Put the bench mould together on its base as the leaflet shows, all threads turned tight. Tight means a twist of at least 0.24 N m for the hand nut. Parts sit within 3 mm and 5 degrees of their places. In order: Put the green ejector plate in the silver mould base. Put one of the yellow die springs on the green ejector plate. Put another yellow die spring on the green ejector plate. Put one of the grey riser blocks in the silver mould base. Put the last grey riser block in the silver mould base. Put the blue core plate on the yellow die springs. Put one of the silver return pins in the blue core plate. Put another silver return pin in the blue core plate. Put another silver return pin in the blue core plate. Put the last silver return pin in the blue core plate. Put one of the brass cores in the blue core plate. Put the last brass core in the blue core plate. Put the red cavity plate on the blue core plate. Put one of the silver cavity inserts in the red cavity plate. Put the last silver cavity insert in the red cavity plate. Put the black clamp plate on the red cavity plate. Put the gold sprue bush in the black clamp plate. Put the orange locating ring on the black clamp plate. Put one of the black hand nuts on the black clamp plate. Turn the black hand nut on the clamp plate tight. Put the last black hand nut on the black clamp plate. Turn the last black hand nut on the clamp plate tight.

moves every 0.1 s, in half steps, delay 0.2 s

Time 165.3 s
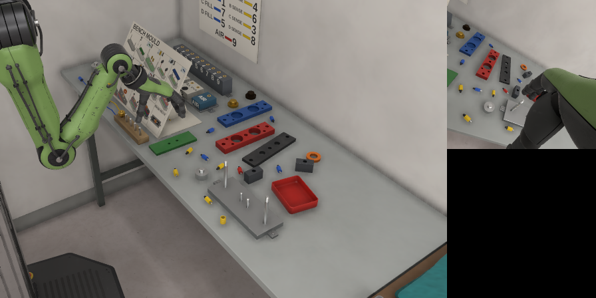C537 R456694555500600500591500541096t515488623i521606624m504606625r487607622e392700521

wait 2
Ri501500500r500489501
Ri502500500m501500500r500458494
Rm502500500r502437467
Rm502500500r503449447
Ri501500500r502477457
Rr501496479
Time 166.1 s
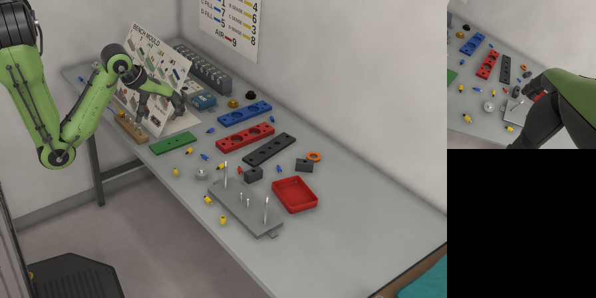C537 R456694555500600500591500541096t515488623i523605624m505606625r488551603e392700521

Rr500499493
Rt500501500i500499500m500499500r500500495
R497502497496498501500t500509501i500488501m500491500
R493506490491494505500t500511501i500485501m500488500
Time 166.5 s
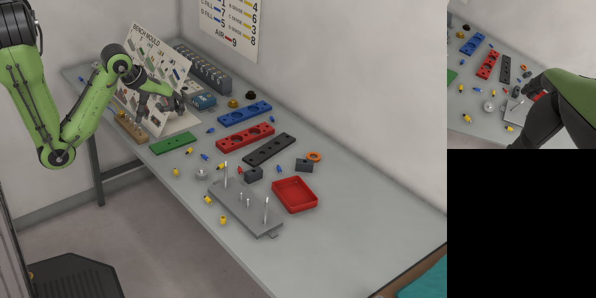C537 R456694555500600500591500541096t515488623i524605624m506606625r490539569e392700521

R482522478484490510500t500514501m500488500
R468546464479486512500t500505500m500495500
R457562453476486515500t500505500m500495500
R452566447476488518500t500505500i500497500m500497500r500500499
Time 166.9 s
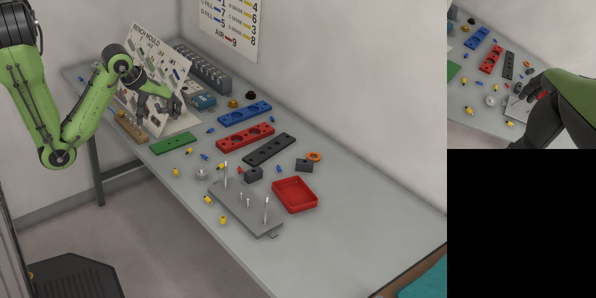C537 R452700550494599489588510547075t515502624i524590625m506593625r490540566e390700518

R444564445477492519500t500514500i500493500m500494499r500500497
R439558445480494519500t500501500i501500500m500499500r501500500
R433552445481496521500t500497500i500502500r500500501
R430548448483496522500
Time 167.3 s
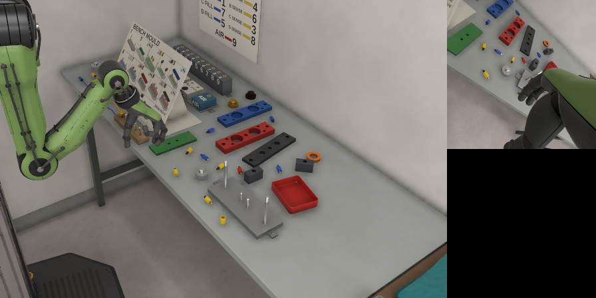C537 R440713537482594471581530550061t515511624i524586625m506588625r490540565e379700507

R427544448484498521500
R425542448484498521500
R423538449485500522500
R419532450485502522500
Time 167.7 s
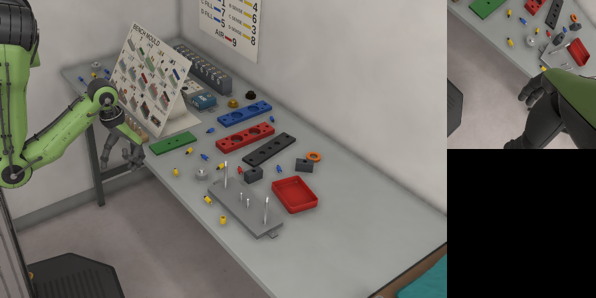C537 R426722526470587461575547547070t515505624i524589625m506590625r490540566e366696496

R415526455488506522500
R410522459491508520500
R420526466497506508500
R440534472503504494500
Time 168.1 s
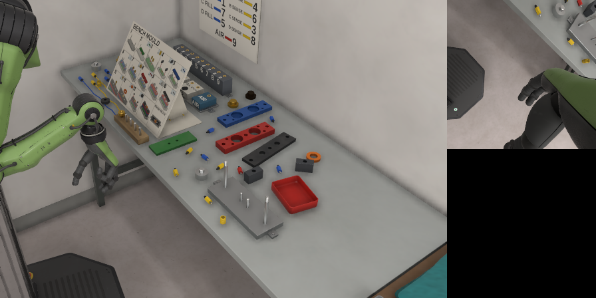C537 R404729514454576454566564539070t515505624i524589625m506590625r490540566e352690488

R459538478510500485500
R476536484513496479500
R486530491515494478500
R490522496515494480500
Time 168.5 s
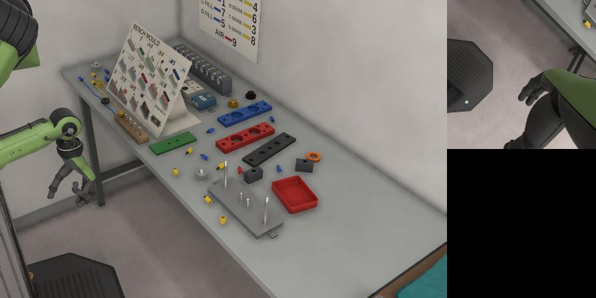C537 R395736510459580457571558541070t515504624i524589625m506590625r490540566e338677478

R490514498513496485500
R492510500512496486500
R494506500509498489500
hold
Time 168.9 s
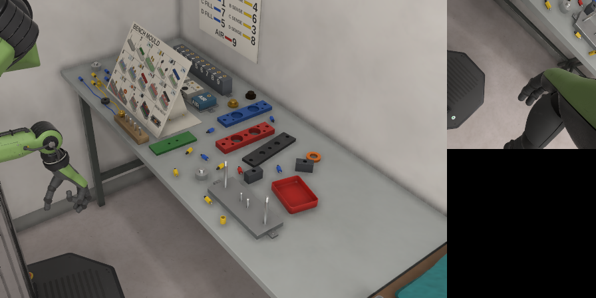C537 R393740509473590465576542549070t515504624i524589625m506590625r490540566e332667472

hold
hold
B503500501
B510500504
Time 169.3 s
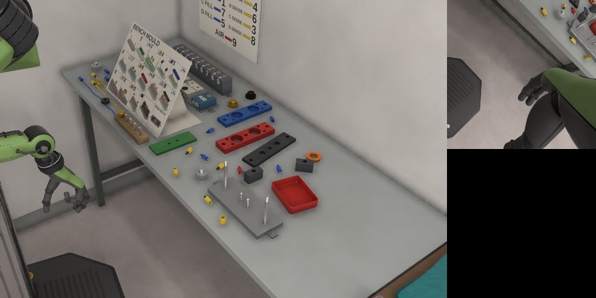C537 R393741509475591467577539550070t515504624i524589625m506590625r490540566e331665471

B520500508
B530500513
B539501517
B547501521
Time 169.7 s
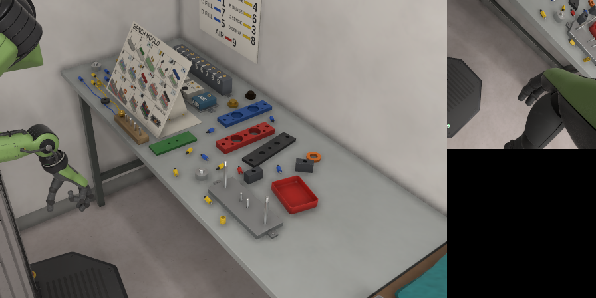C537 R400741513476591467576539552070t515504624i524589625m506590625r490540566e340665474

R503500503 B554501522
B560501524
B564502526
B566502527
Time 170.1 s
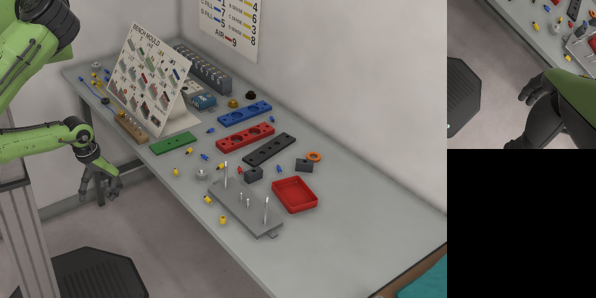C537 R420741525478591465573539556070t515504624i524589625m506590625r490540566e366666484

R501500502500498500500 B568502527
R498500501 B568502527
B565502526
B562501525
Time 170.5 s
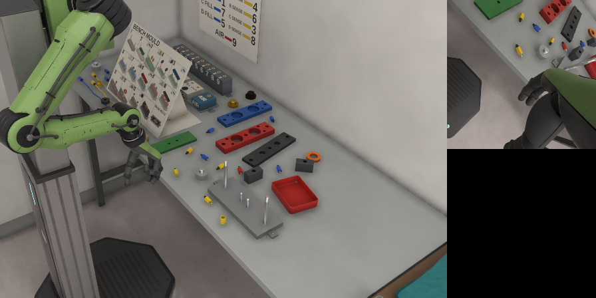C537 R452741547482591463567539563070t515504624i524589625m506590625r490540566e397666499

B557501523
B551501522
B544501519
B535501514
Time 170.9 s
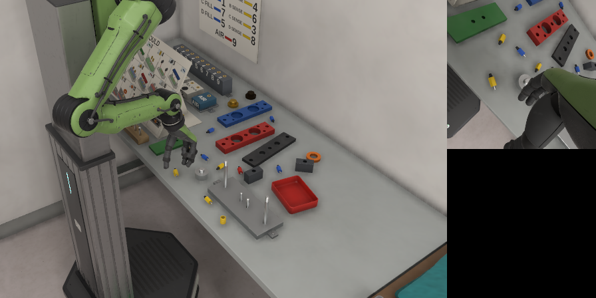C537 R472741564484591462562539568070t515504624i524589625m506590625r490540566e423666514

B526501510
B517500505
B507500502
B499500504
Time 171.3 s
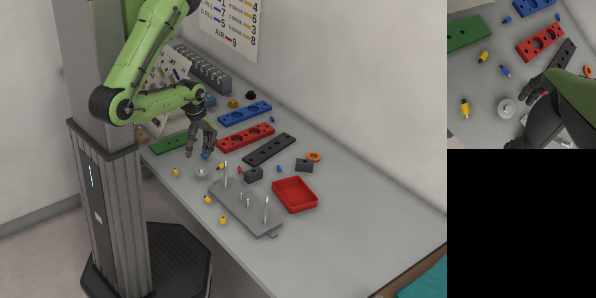C537 R484741575485591461559540570070t515504624i524589625m506590625r490540566e435666522

B496500511
B494500519
B492500526
B489500533
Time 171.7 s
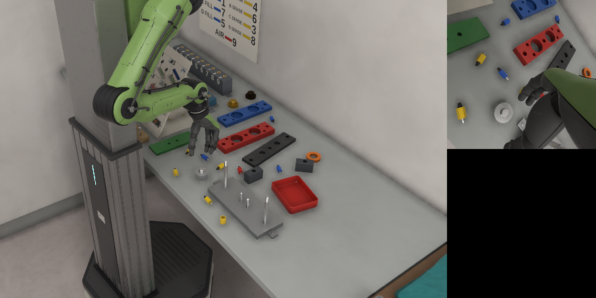C537 R484741576487591461558539572070t515504624i524589625m506590625r490540566e436665521

B487500539
B485500545
B483499552
B481499558
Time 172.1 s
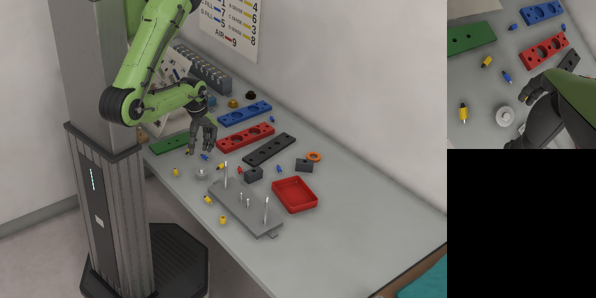C537 R482741578491591460549539578070t515504624i524589625m506590625r490540566e441665518

B480499561
B478499566
B476499571
R500500500 B475498576
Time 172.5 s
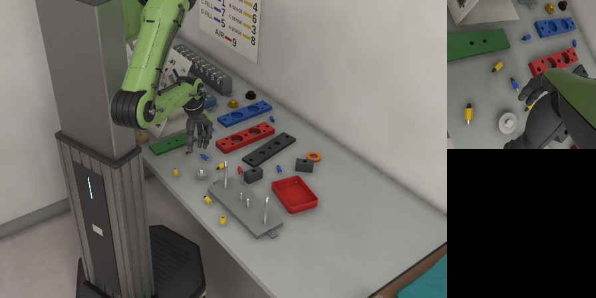C537 R480741582499591459534539585070t515504624i524589625m506590625r490540566e450666515

B474498579
B473498581
B473498583
B473498585
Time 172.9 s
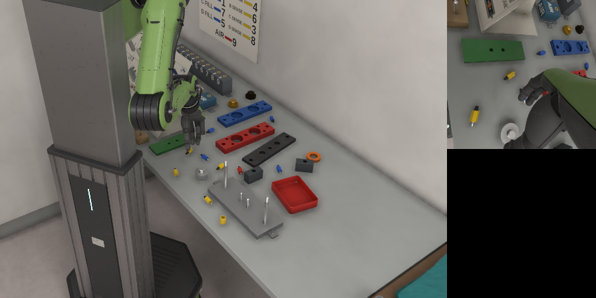C537 R475741586508591459514539591070t515504624i524589625m506590625r490540566e462666514

B472497584
B472497585
B472497583
B472498580
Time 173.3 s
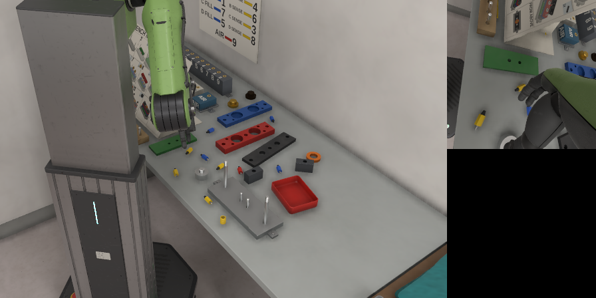C537 R469741589518591463490539591070t515504624i524589625m506590625r490540566e475666516

B473498580
B474498579
B475498575
B476498571
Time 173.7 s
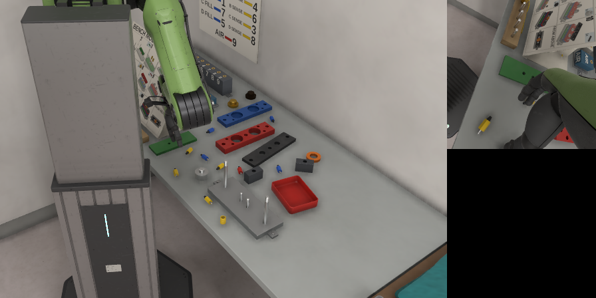C537 R463741589527591469468539586070t515504624i524589625m506590625r490540566e486666520

B477498567
B479498562
B481498556
B482498552
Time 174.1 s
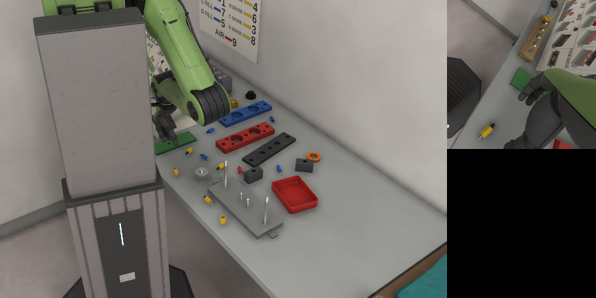C537 R458741589533591475451539578070t515504624i524589625m506590625r490540566e495666526

B484499546
B487499539
B489499533
B491499527
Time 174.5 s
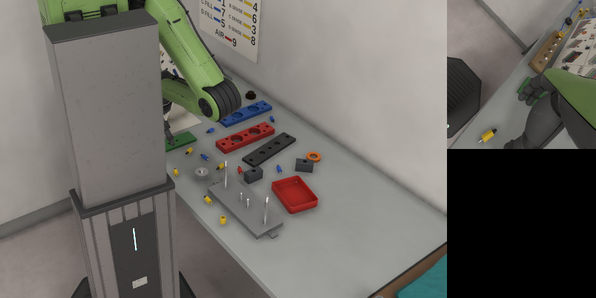C537 R454741588536591480440539570070t515504624i524589625m506590625r490540566e500666531

R500500500 B493499520
B496499514
hold
hold
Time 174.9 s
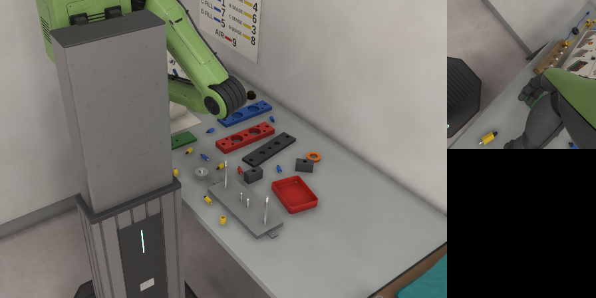C537 R453741587537591482436539566070t515504624i524589625m506590625r490540566e502665533

hold
R499494513505504504500 B500500500
R500488529509508511500
R499494546514512517500
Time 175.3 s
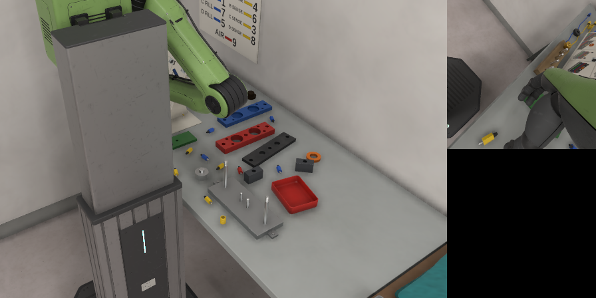C537 R453740588536592483436538567070t515504624i524589625m506590625r490540566e503665534

R497504562517514522500
R496520572517514527500
R495532577517512530500
R495546570515510526500
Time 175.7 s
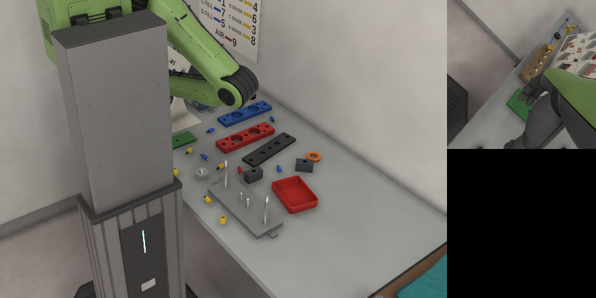C537 R452741598522597490438522575070t515504624i524589625m506590625r490540566e513662547

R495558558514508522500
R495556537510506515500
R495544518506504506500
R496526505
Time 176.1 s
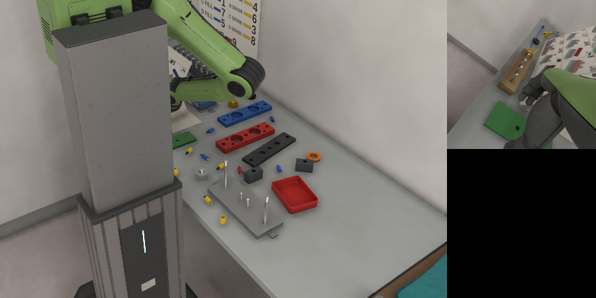C537 R451751612504600499441503581070t515504624i524589625m506590625r490540566e512666554

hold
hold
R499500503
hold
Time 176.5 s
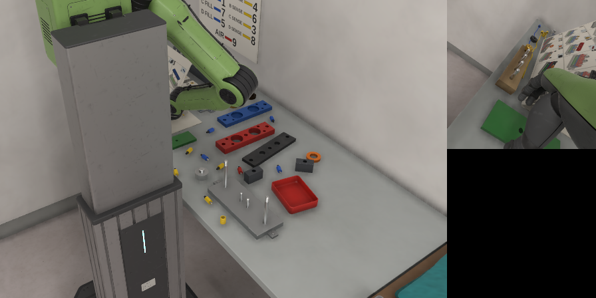C537 R450756613503600500442501582070t515504624i524589625m506590625r490540566e510669552

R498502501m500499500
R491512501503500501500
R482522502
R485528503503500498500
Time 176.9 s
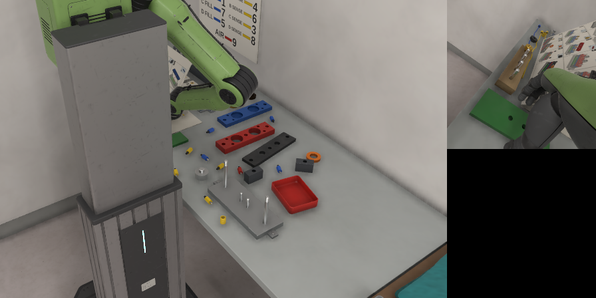C537 R450756614503600501442501582070t515504624i524589625m506590625r490540566e508670552

R494530502
R497526499
R497520499
R500510500
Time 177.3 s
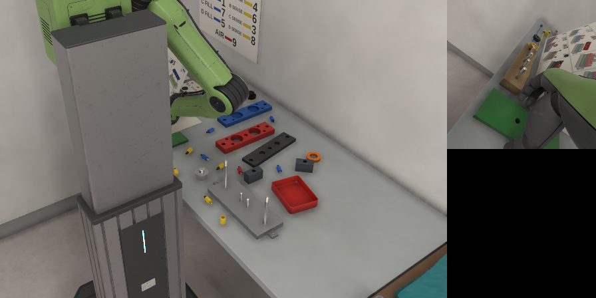C537 R447763614503600503442500582070t515504624i524589625m506589625r490540566e503675549

hold
R500500500
Rt500504500i500496500m500496500
R500500500500500500500t500512500i500488500m500488500
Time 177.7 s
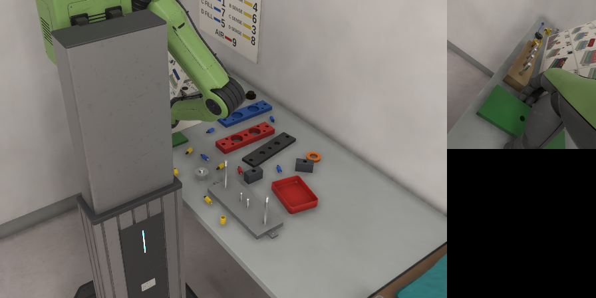C537 R447765614504600503442500582068t515505624i524588625m506588625r490540566e502676549

Ri500488500
Rt500501500i500501500m500501500
Rt501505500i500502500m500501499r500500498
Rt501513499i499498500m500497499r500500497
Rt501517498i499494499m500493498
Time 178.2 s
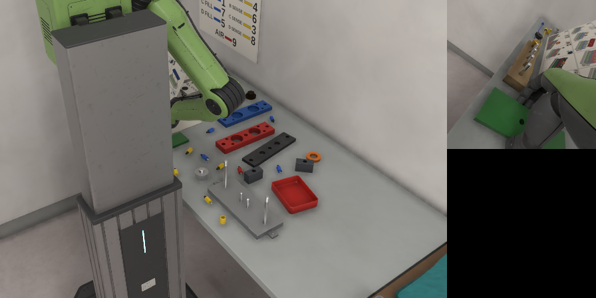C537 R447764614504600503442500582057t515511625i524582626m506583626r490540566e502676549

Ri499493500r500500497
Rt501519497i500487499m500487498r500500497
hold
Rr500500497
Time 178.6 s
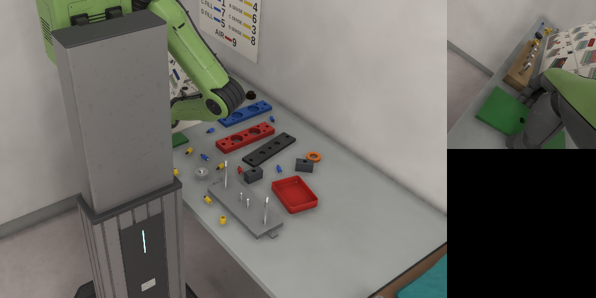C537 R447764614504600503442500582053t516514624i523582626m506583625r490540562e502676549

Rt501525495i499486498m500486497
Rt502539488i498479496m499479494r500501497
R501498497t503545484i498476495m499476493
R504488495t504546484i498475495m499475493r500501498
R506476491498498501500t504545485r500501498
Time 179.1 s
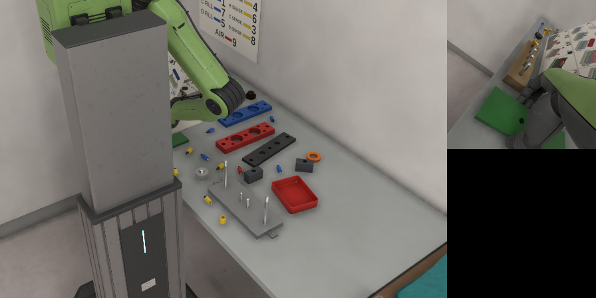C537 R447764614503600503442500582052t515515624i524581625m506581625r490541558e502676549

R510468486497498499500t503540488i498478496m500478494
R512466482496498501500t502534491i498482497m500482495r500501499
R512466482496498501500t502526495i499486498m500486497r500501499
R512470485496498501500t501518497i499490499m499490498
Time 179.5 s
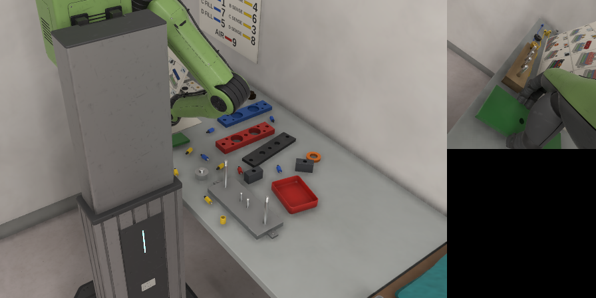C537 R449759612503600501441501581052t515514625i524580625m507581625r490542556e507670549

R506482491t501513498i499493499m499492498
Rt501511499i499494500m500493499
R499498498t501517497i499492499m500491498r500500501
Rt502526495i499485498m500490498
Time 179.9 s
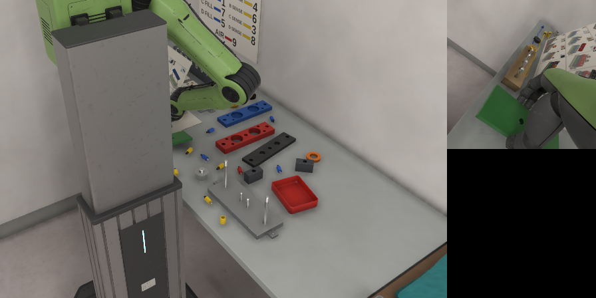C537 R451755609503600499441503580052t515513624i524582625m506579625r490543555e511666551

R500502500t502524496i499486499
R499516503501502502500t500508500i500496500m500497500
R497528502502506503500t500499500i499500500m500499500r500500499
R495532503502506503500t499500500
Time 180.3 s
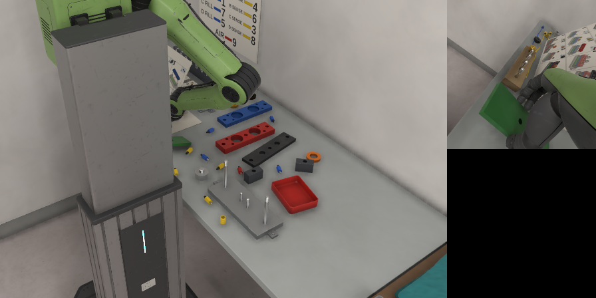C537 R451756609502600499441502581051t515514625i524582626m506579625r490543556e511667550

R495530503501506502500t500498500m500501500r500499500
R497526502499506503500t500499500i500498500r500499505
R497520502t500495500i500503500m500506500r500499505
R500514500500502500500t500490500i500509500m500513501r500499505
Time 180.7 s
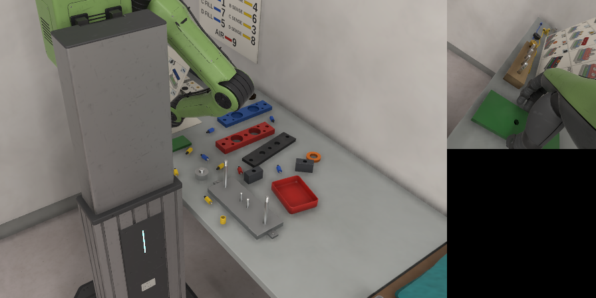C537 R450762610500600500445500583050t515514625i523581626m506577624r490542557e506671548

Rt500490500m501518502r500499505
Rt501492500m501521504r500499505
Rt500498500m501524504r500499504
Rm500507501
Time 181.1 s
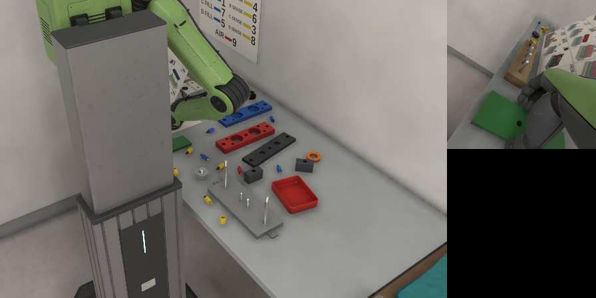C537 R449763610499600501445499584064t515505625i523589626m506579622r490541563e504673548

Rm500497500
Rm500493500
hold
hold
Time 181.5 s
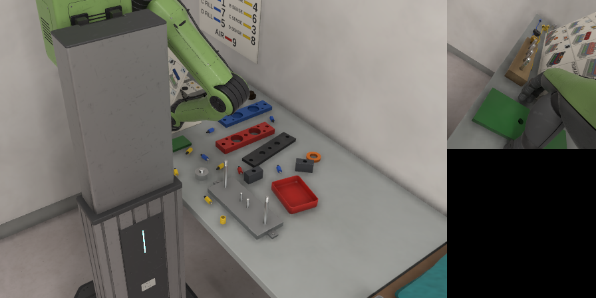C537 R450764610500600500446500584073t515503625i523590626m506594626r490540566e504672548

R501498502
R508486505
R514472507500498500500
R521472515499496498500
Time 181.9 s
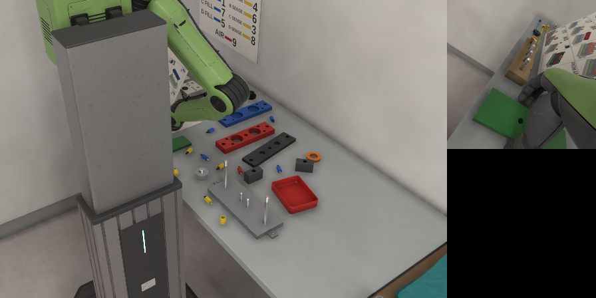C537 R450763610500600500445500584071t515504625i523590626m506590626r490540566e506671549

R524480518499496498500
R515488512
R505496504
hold
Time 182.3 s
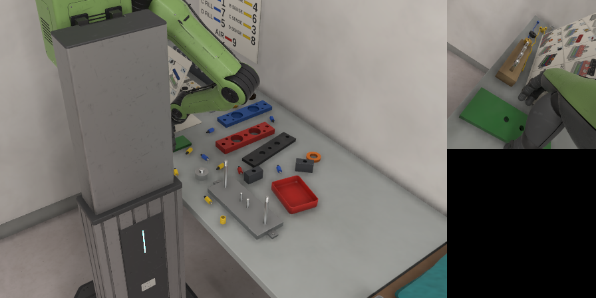C537 R455758613500600499443501582071t515504625i523590626m506590626r490540566e513666555

hold
R497516499502500499500t500503500i500499500m500498499
R496530498503500498500t501515500i500493500m500492499r500501498
R495530496t500505500i500498500m500497500r500501500
